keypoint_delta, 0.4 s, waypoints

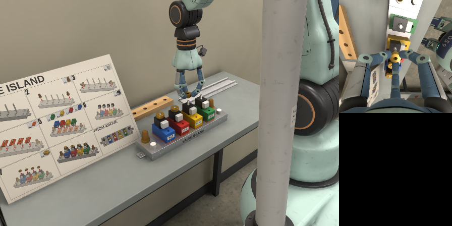R 47 442 814, 3 100 -8, 34 -8 -94, 20, tips 0 -19 146, 15 9 146, -16 9 146. Base. Camera 586, -2 54 84, 100 3 0

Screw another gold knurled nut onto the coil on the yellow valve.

R501507499505498487496501515t500508497i490494495m509495496 B501500500
